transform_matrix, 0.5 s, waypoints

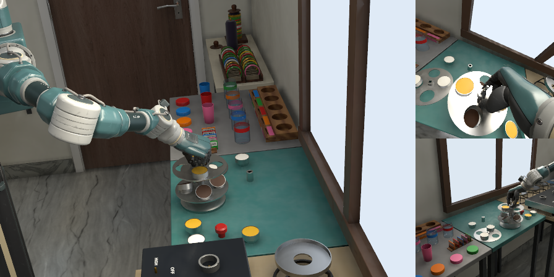R 518 -260 939, 9 29 -95, 95 -31 0, 8, tips 16 30 124, 15 61 125, 6 45 63, -10 43 57, -22 41 51. Base. Camera 125 -1631 1745, 26 85 -46, 94 -34 -9
matrix: 0.293 0.951 0.095 0.518 0.905 -0.308 0.295 -0.260 0.310 -0.001 -0.951 0.939; gripper: 0.008; thumb: 0.016 0.030 0.124; index: 0.015 0.061 0.125; middle: 0.006 0.045 0.063; ring: -0.010 0.043 0.057; little: -0.022 0.041 0.051
base: 0.000 0.000 0.000

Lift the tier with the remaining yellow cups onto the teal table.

matrix: 0.293 0.951 0.095 0.518 0.905 -0.308 0.295 -0.260 0.310 0.000 -0.951 0.954; gripper: 0.000; thumb: 0.018 0.045 0.119; index: 0.018 0.045 0.119; ring: -0.011 0.042 0.057; little: -0.021 0.041 0.052
